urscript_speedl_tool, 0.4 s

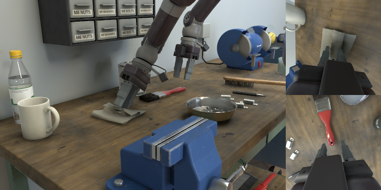R 152 259 1114, -21 96 -17, -62 0 79, 48. L -73 287 853, -46 81 -37, 46 57 68, 28. Camera 319, -1 29 96, 100 2 0

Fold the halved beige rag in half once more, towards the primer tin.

speedl(in_tool([0.000, 0.000, 0.000, 0.00, 0.00, 0.00]), a=5) # right
rq_move(124) # right
speedl(in_tool([0.002, -0.001, -0.004, 0.00, 0.00, 0.00]), a=5) # left
rq_move(180) # left
